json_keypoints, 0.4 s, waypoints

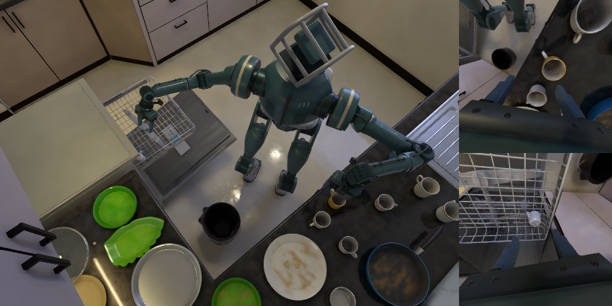R 301 -664 795, 42 -6 -90, 18 98 1, 64. L 325 308 991, 3 -11 -99, 15 98 -10, 82. Base. Camera 851 72 2158, -39 -18 -90, -41 91 0
{"right": {"points": [250.1, -656.4, 903.1, 293.2, -705.4, 794.0, 308.3, -622.9, 795.2]}, "left": {"points": [321.2, 320.7, 1109.9, 332.0, 358.0, 985.5, 317.1, 257.7, 995.9]}, "base": [0.0, 0.0, 0.000]}

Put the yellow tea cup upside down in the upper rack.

{"right": {"points": [250.3, -656.6, 903.2, 293.3, -705.7, 794.1, 308.4, -623.2, 795.2]}, "left": {"points": [316.1, 341.8, 1092.9, 327.2, 391.4, 972.9, 307.3, 291.4, 973.0]}, "base": [-0.1, 0.0, 0.000]}
